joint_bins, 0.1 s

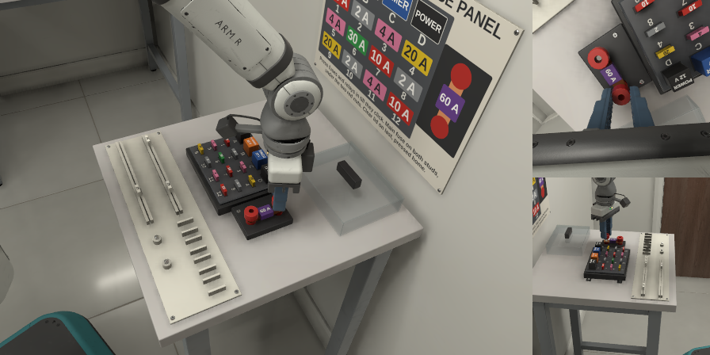R joints 31 41 99 0 41 -166, 542 -283 50, 0 0 -100, 71 71 0, 21. Torso joints 485. Camera 153 -598 626, 51 46 -73, 70 -71 5

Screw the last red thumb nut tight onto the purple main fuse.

128 128 128 128 128 128 26 128
